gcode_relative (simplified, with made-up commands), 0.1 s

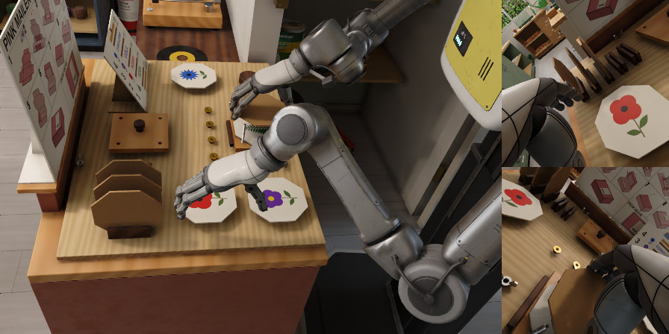R 458 -165 87, 5 -8 -100, 99 12 4, 104, tips 8 -18 129, 25 120 131, 7 118 132, -11 119 128. L 549 135 92, 0 0 -100, -99 -11 0, 104, tips 7 26 126, 25 -127 126, 7 -128 125, -11 -129 122. Base. Camera 581 695 735, -10 -72 -69, -99 2 11

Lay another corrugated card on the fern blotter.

T1 G91 G1 X0.3 Y-0.3 Z-5.8
T1 M100 (ring) -0.4 -1.0 0.3
